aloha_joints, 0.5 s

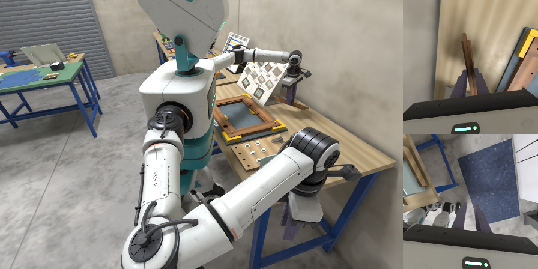R joints 84 77 -70 117 -84 103 41, 371 -365 134, 0 0 -100, 0 -100 0, 24. L joints 91 62 -93 76 -96 84 -27, 535 481 59, 10 10 -99, -66 -74 -14, 22. Torso joints 333. Base. Camera 243 -660 629, -18 79 -58, 98 17 -7
[1.595, 1.082, -1.628, 1.322, -1.677, 1.469, -0.479, 0.18, 1.473, 1.350, -1.218, 2.047, -1.466, 1.806, 0.710, 0.19, 0.333, 0.000, 0.000, 0.000]

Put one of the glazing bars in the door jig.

[1.608, 1.510, -1.603, 1.779, -1.510, 1.569, 0.103, 0.00, 1.468, 1.353, -1.221, 2.051, -1.471, 1.799, 0.710, 0.19, 0.336, 0.000, 0.000, 0.000]
